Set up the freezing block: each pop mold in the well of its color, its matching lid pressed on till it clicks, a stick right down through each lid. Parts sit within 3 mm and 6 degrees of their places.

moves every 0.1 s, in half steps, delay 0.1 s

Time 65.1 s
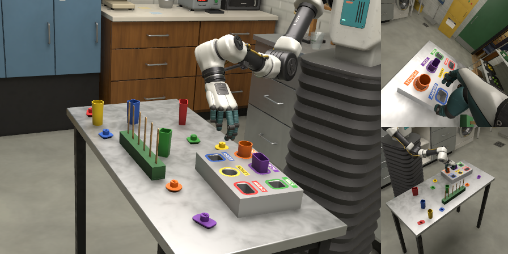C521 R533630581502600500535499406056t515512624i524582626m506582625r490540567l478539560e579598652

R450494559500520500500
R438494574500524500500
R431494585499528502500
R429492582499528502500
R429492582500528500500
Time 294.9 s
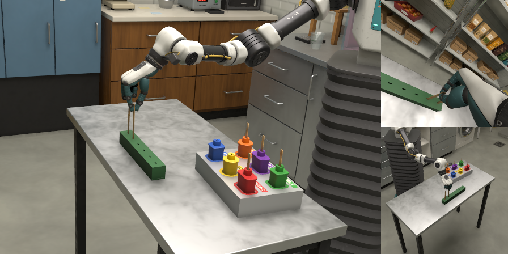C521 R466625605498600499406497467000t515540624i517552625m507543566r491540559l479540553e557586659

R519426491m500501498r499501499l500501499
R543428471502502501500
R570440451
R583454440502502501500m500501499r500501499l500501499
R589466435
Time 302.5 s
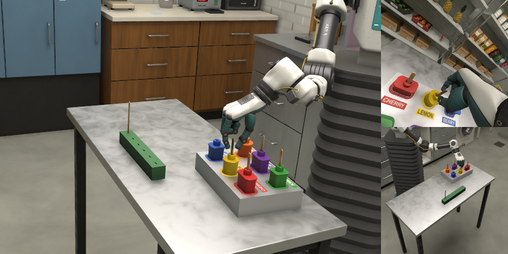C521 R537627551490599500404490475005t516532624i517562625m507544568r490541560l478540554e605600625

Ri499499500m500500502r500499504l501499504
Rm500500502l501499504
Rr500500502
Rm499500502
R502496501500498500500m500500502
R502492501501494496500m500500502
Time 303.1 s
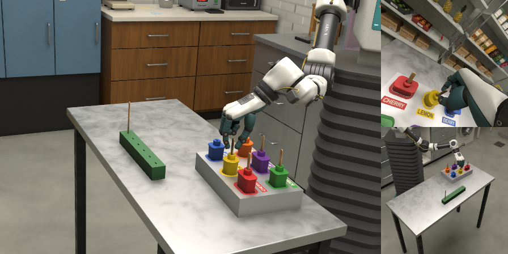C521 R537627551490599500404490475004t515533625i516561626m506544573r490540566l479539560e605600625

R500490500500490492500
R498486499501486490500
R498488499501486490500
R500490500500490494500
hold
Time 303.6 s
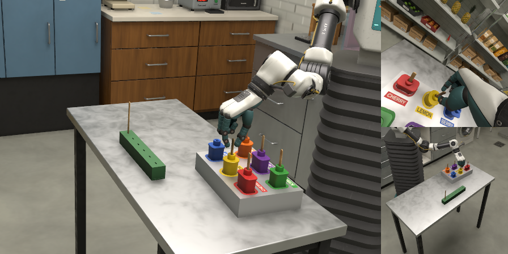C521 R536626550497600500406497465004t515533625i516561626m506544574r490540566l479539560e602599625

hold
Rt500506500i500495500
hold
Rt500506500i500494500
Rt500506500i501494500
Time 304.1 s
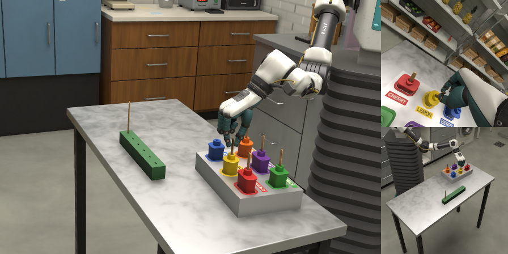C521 R536626550497600499407497465000t515539625i516556626m506544574r490540566l479539560e602599625

Rt500503499i500496499
Rt501507498i501494498m500500499r500500499l500500499
Rt501511496i502490496m500500497r500500497l500500497
Ri501493497l501500497
Ri501495497m500500497r500500497
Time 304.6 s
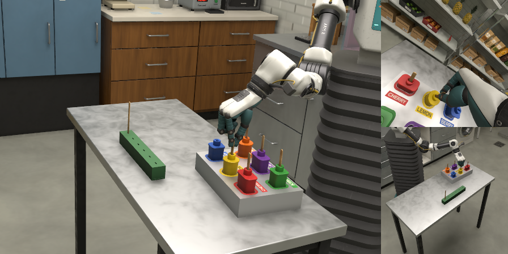C521 R536626550497600499406497465000t515539625i517551625m506544571r490540563l479539557e602599625

Ri501495497m500500497r500500497l501501497
R504496501500502500500t502512496i501495497m500500497
R504496501500504500500i501495497m500500497r500500497l500500498
R504496501500506500500i501495497m500500497r500500497l500500498
R503496503500508500500
Rm500500497r499501498l500501498
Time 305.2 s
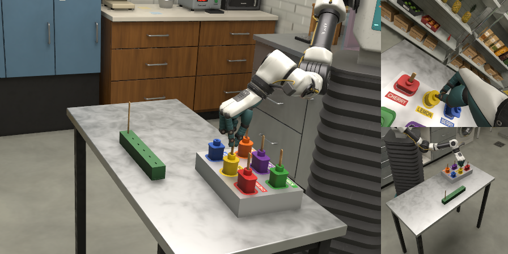C521 R536626550498600500405498468000t515539625i517551625m506544567r491540559l479540553e602599624

hold
Rt501506498i500498499m500500499
Rt499500500i500501500m500500502r501499501l500499501
Rt500498500i500502501
Rt500497500i499505502
Rt500491499i498513501m500500502r500500502l500500502
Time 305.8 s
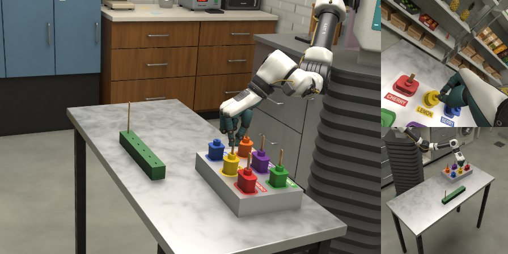C521 R536626550498600500405498469000t514537625i517552626m506544566r491540558l479540553e602598624

Rt501492499i499511499m500499505r499500503l500500503
Rt500498499i499506499m500499505r499499503
Rt500502500i500501500m500500505r500500502
Ri500499500m500500502r500500502l500500502
Rm500500502r500500502
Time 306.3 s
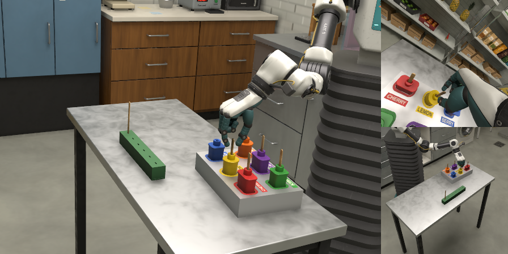C521 R536626550498600500405498469007t515531624i515562626m507543572r490539562l478540556e602598624

Rr500500502
Rr500500502l501500502
hold
Rr500501501
R502496501499498502500r500501501l500500501
R502496501499496502500
R502496501500494500500
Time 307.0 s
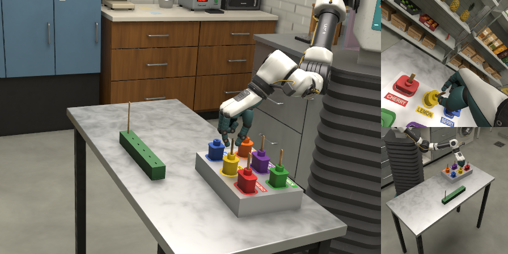C521 R536626550497600499405497468005t515532625i516561625m507543574r490540566l479539559e602599625

R502496501500494500500
hold
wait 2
Rt500506500i500495500
hold
Rt500506500i500495500
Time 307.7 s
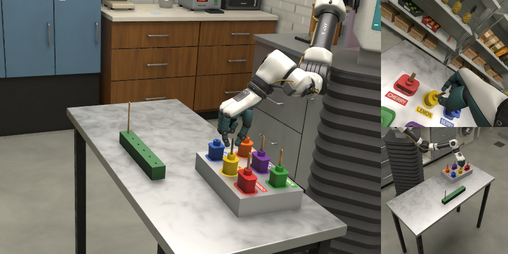C521 R536626550497600499406497466001t515535625i516559626m507543574r490540566l479539560e602599625

Rt500506500i500495500
Rt500505500i500495500
Rt500503499i500497499
Rt501507497i501494497m500500499r500500499l500500499
Rt502511496i502491496m500500497r500500497l500500497
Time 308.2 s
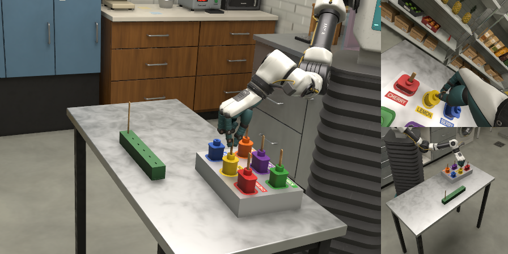C521 R536626550497600499406497466000t515540625i516554626m507543574r490540566l479539560e602599625

Rt501510497l501500497
Rt501509497m500500497r500500497
Ri501491497m500500497r500500497l501501498
Rm500500497l500500498
R503496503500502500500m500500497r500500497l500500498
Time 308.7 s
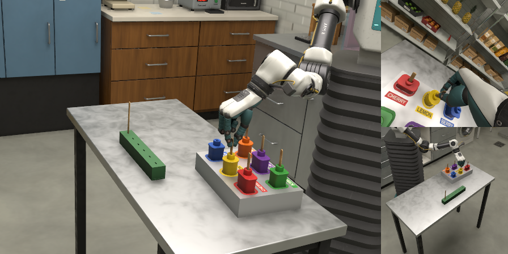C521 R536626550497600499406497466000t515542624i516554625m507543569r491540561l479540555e602599625

R503496503500504500500m500500497l500500498
R504496501500506500500m500500497r500501497l500501498
hold
R504496501m500501498r499501498l500501498
R504496501500502500500t501506498i501493498
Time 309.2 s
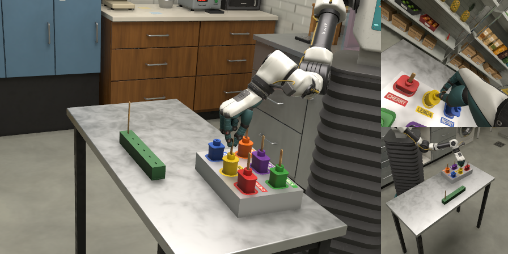C521 R536626550497600500405497468000t515542624i516554625m507544565r491541557l479541553e602599624

Rt500502499i500498499m500499500r500500501l500500501
Rt500499500i500501500m500499501
Rt500497500i500503500
Rt500495500i499505500
Rt500493500i499507500m500499503r500500502l500500502
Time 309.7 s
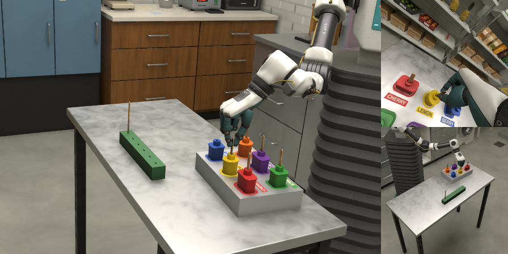C521 R536626550497600500405497469000t515539624i516556626m507543565r490541558l478541553e602598624

Ri499504500m500498504r500500504
Rm500500506r500499503l501498503
Rr500500502l501498504
Rm499501504r500500502
hold
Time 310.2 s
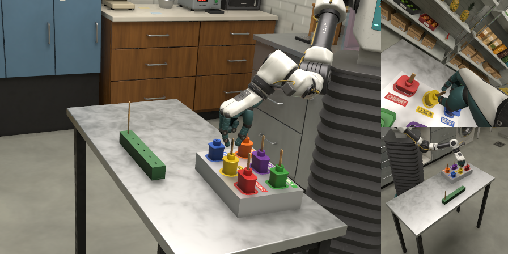C521 R536626550497600500405497469004t515533624i515561626m507543572r490540562l479539557e602598624

Rr500500502l500500502
Rm500501501r500500502
hold
R503486503t501496500i500504500r500500501
R503468503
R496446507t500496500
R483432516
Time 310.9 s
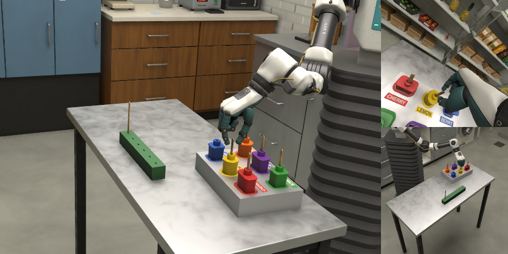C521 R536623551497600500405497469009t515530624i516564625m506544574r491540565l479539560e602598624

R461436535
R437458555
R421478569500498500500
R413488575
R414492578
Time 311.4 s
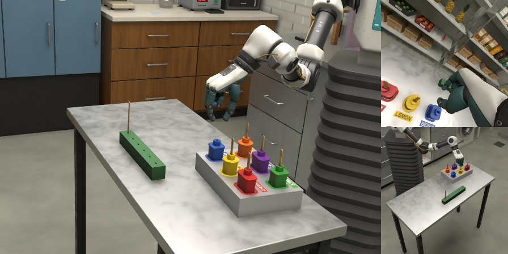C521 R524612561497600499405497469011t515528624i516565626m506544574r491540565l479539560e591597628

R417492576
R418492573
R416492572
R415494576
R415492576
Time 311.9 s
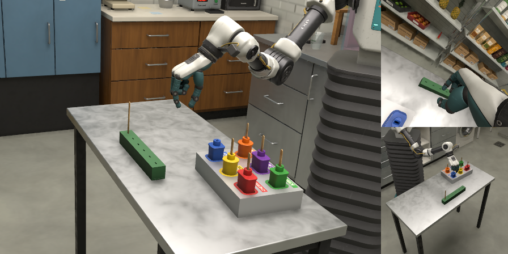C521 R499611582498600499405498468011t515528624i516565626m506544574r491540565l479539560e570595648

R417492575
R417492575
R417494575499498502500
R415494574
R420502571
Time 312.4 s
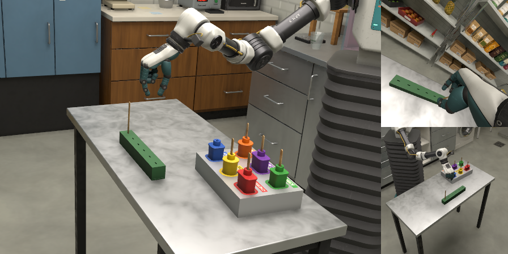C521 R479610599498600499405497468011t515528624i516565626m506544574r491540565l479539560e559588661

R426514567
R444528551
R471532529
R493524510
R501512502
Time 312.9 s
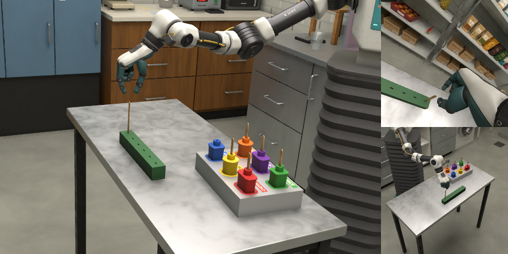C521 R462616614497600499405497467011t515528624i516565626m506544574r491540565l479539560e553582666

hold
hold
R504496501
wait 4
R506496500
hold
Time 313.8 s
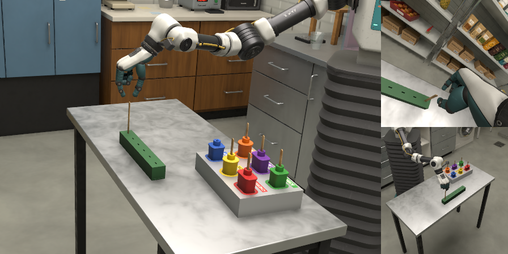C521 R462618614497600499405497468011t515528624i516565626m506544574r491540565l479539560e554583666

hold
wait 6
R504506499
R504518499t500501500
R504530499
R504534499i500499500
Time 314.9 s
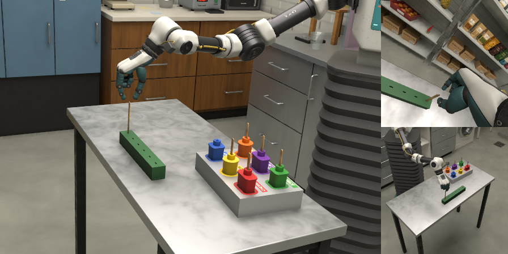C521 R462622613497600499405497468010t515529624i516565626m506544574r491540565l479539560e554584666

R504530499t500505499i500495499m500500499l500500499
R504522501500500500500t500501500i500499500m500499500
Rt500504499i500496499
R504500501t500499500i500501500m500500501
Rt500503499i500497499m500500499
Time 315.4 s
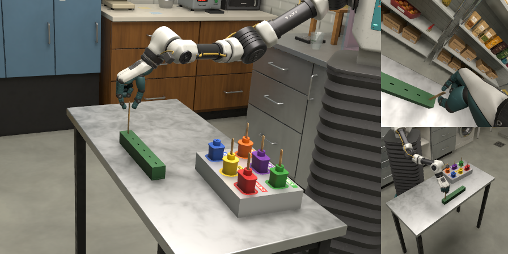C521 R462627613497600499405497468005t515532624i516561625m506543574r491540566l479539559e555585664

Rt500502501i500498501m500501500l500500501
hold
Rt500503501i500497501
Rt500505500i501494500
Rt500506500i501493500
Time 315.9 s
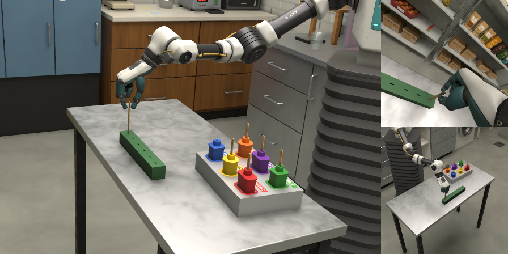C521 R462627613497600499405497468000t515536625i516557626m506544574r491540566l478539560e556585664

Rt500506499i501494499
Rt500505500
Rt500504498i501495498l500500499
Rt500508497i501491497m500500497r500500498l501500498
Rt501509496i502489496r500500497l501500497
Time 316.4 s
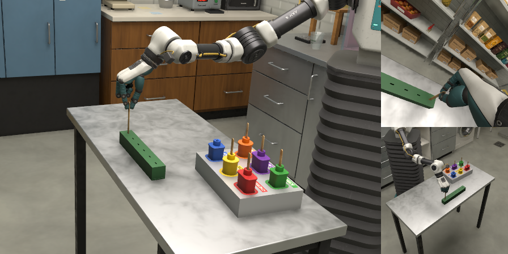C521 R462627613497600499405497468000t515540624i517553626m506544573r491540565l479539559e556585664

Rm500500497
R504492501m500500497r499500497l501500497
R504476501m500500497r499500497
R504456501m500500497r500500497l501500498
R504438501m500500497r500501497l500500498
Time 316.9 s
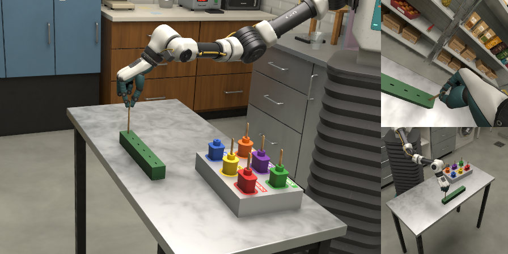C521 R462624613497600499405497468000t515540624i518552625m506544568r490540560l479539555e555584665

R509426498
R534424482m500500497r500501497l500501498
R562430465500502500500
R584444453500504500500m500500497r500501498
R594458447499504498500m500501498l500501499
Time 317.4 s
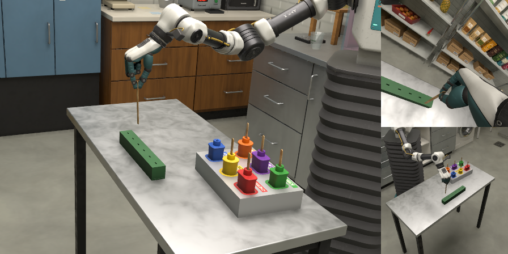C521 R472607607497600499405496469000t515540624i518552625m506544564r490541557l479540552e555585666

R597466444
R597468442498502499500t502509497r499501499l500501499
R597470442498504499500
R597470442
R597468442500504500500
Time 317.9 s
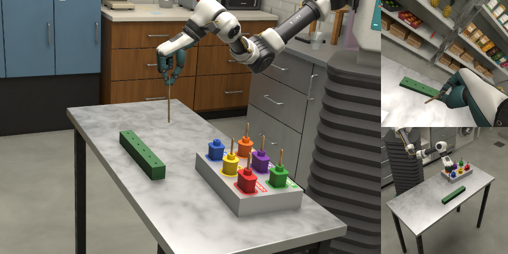C521 R497599592497600497404497472000t516540624i518552625m506545563r490543556l478541551e564593655

R597468442
R597468442498502499500
R597470444498502499500
R594484447
R584500451501504498500
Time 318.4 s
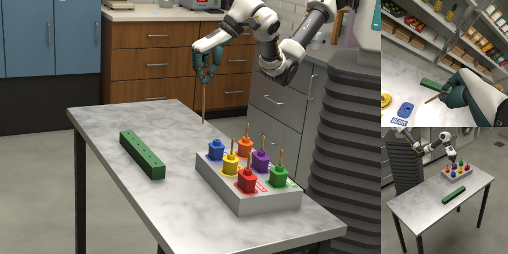C521 R518593578497600497404496474000t516540624i518552625m506545563r490543556l478541551e578596638

R555518467
R527524487
R509520498
R504508501
hold
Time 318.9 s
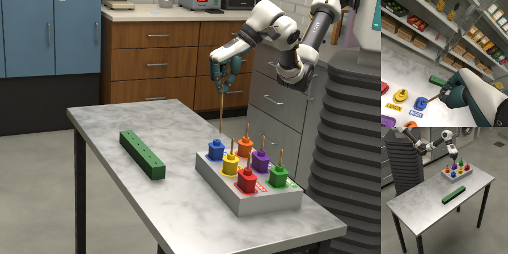C521 R528598572498600497403497475000t516540624i518552625m506545563r490543556l478541551e590599631

R504498501
hold
hold
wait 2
R502496501499500502500
hold
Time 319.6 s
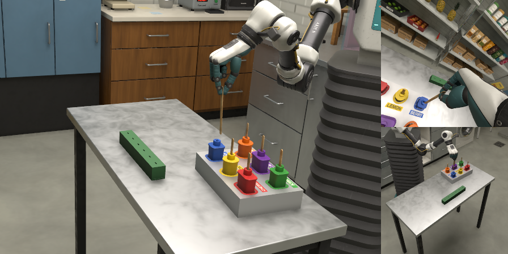C521 R528598572498600497403497475000t516540624i518552625m506545563r490543556l478541551e590599631

hold
hold
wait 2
R504502501499504504500
R506510502498506508500
R508516502498508508500
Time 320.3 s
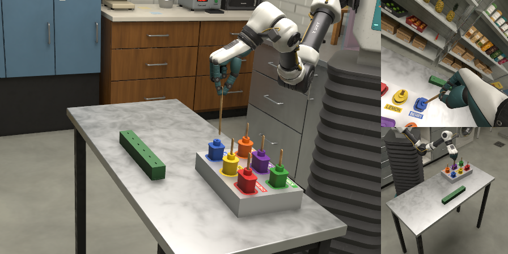C521 R528599572494600496403494477000t516540624i518552625m506545563r490543556l478541551e592600632

R508516502498506508500t503509497l500501500
R506514502498504506500
R504514501
R502512501
R502510501
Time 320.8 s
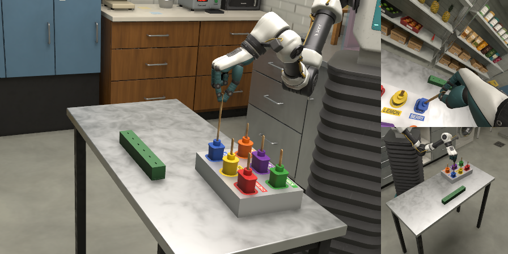C521 R528604572490599495402490481000t516540624i518552625m506545563r490543556l478542551e595603634

R502508501
hold
R503502503
hold
hold
R502500501
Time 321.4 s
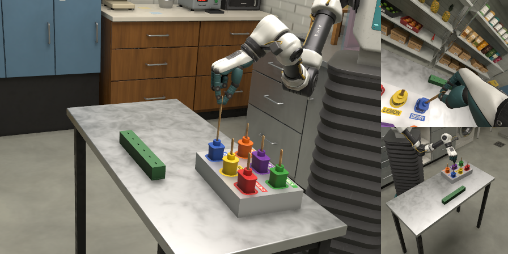C521 R528605572490599495402490481000t516540624i518552625m506545563r490543556l478542551e595603634

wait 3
Rt502512496i501488496
Rt502513495i501487495
hold
hold
R504518501
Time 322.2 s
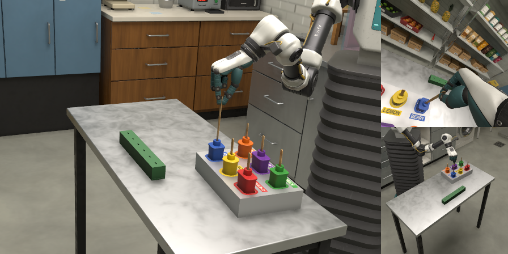C521 R528605572490599495402490481000t516540624i517552626m506545563r490543556l478542551e595603634

R503538503500498500500
R503560503501496498500
R501570502500496500500
R502576501500496500500
R504572501
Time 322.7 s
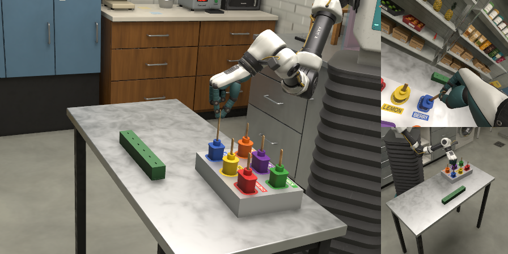C521 R528619572490599495403490478000t516541624i516552626m506545563r490543556l478542551e597608640

R504552501
R504534501
R502516501
R504508501
hold
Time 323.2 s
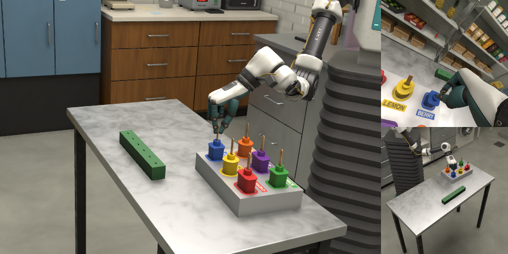C521 R528626572490599495403490478000t516541624i516552626m506545563r490543556l478542551e598609643

hold
Rt501506498i501493498
Rt500499500i500499500
Rt500498500i500502500
Rt500496500i500504499
Rt500494500i499511500m500499503r500499502l500499501
Rt500493500i499509498m500499507r501497503l501498505
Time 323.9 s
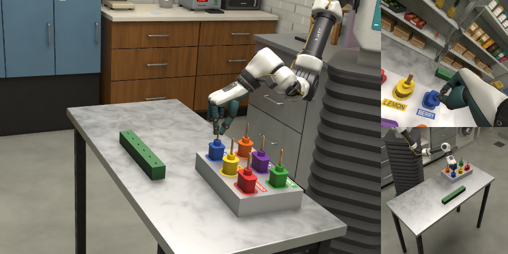C521 R528627572491599495403490478000t516537624i516554626m506545563r490543556l478542551e598610643

Rt499497501i499505500m500499504r500498506l500499503
Rm500498504r500499504l501499505
Rm500499504r500500503l501499504
Ri500499500m500499504r500500502
Rr500500502l500500502
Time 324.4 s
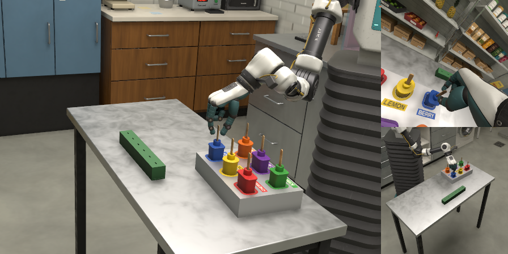C521 R528627572491599495403490478005t515533625i515562626m506542570r490540562l478540557e598610643

Rm500501502r500500502
Rr500500502l500500501
Rr500500502
Rm500500501
R502496501m500500501
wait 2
R501478502t500498500i500501500
R502458501
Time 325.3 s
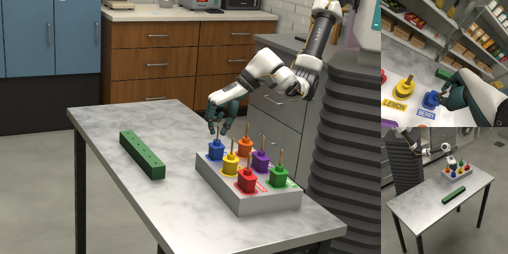C521 R528627572491599495403490478004t515533625i516561626m506543574r490540566l478539559e598610643

R505436489502498499500
R511430474503496497500
R523438446504496495500
R533458420504494495500
R536486408504494495500
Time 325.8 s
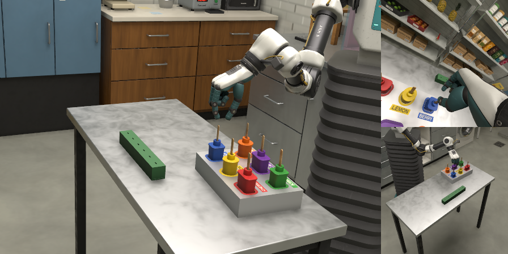C521 R532612562494600497403494475007t515531625i516562625m506543574r490540566l478539559e598601629

R531508417504494495500
R520524450503496497500
R510526480501496498500
R505520497
hold
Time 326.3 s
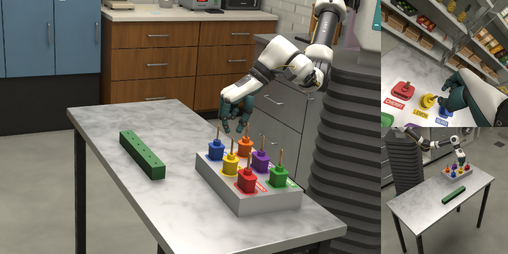C521 R536617550498600499404497471007t515531625i516562625m506543574r490540566l478539559e601596622

hold
hold
hold
R502498501
hold
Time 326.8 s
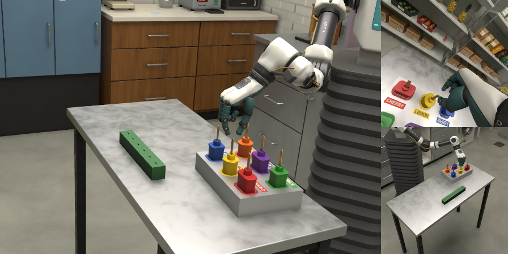C521 R536618550497600499404497471007t515531625i516562625m506543574r490540566l478539559e601596622

hold
hold
R504512501
R506528502t500502500i500499500
R506538502502502501500
R506532502
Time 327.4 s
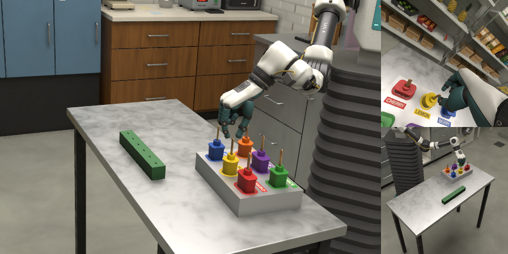C521 R536622550497600499404497471006t515532625i516561626m506543574r490540566l478539559e602597623

R504518501
hold
hold
R503496503t500506500i500495500
hold
